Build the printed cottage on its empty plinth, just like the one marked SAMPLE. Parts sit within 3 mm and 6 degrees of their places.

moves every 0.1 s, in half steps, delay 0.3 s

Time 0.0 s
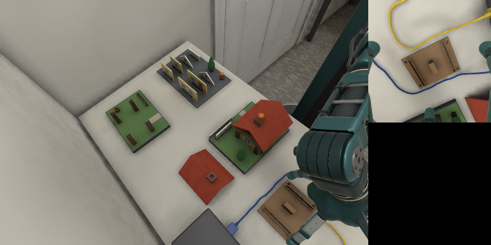C562 R555638262493599487403497525148t500416653i573542653m427542653e583582325

hold
R496486509500506500500
R491466524497516501500
R485456542496524500500
R482458553496530500500
R477462558496534500500
R477464558496536500500
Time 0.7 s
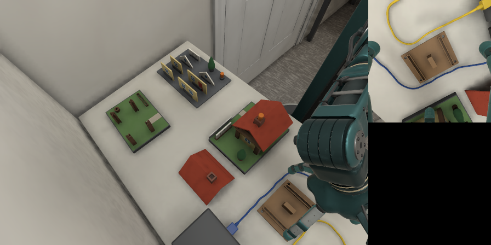C562 R553633265492599486405497532148t500416653i573542653m427542653e584583327

R477466558496536500500
R478468556496536500500
R477468558496536500500
R477468558496534500500
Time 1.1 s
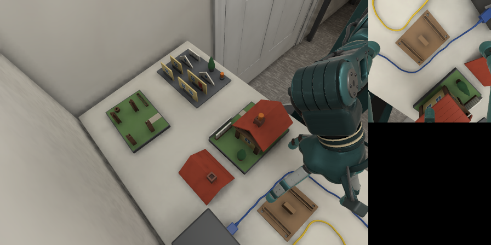C562 R549625278488598485417498556148t500416653i573542653m427542653e587587337

R477466558496534500500
R478466556496536500500
R477468558496536500500
R477468558496534500500
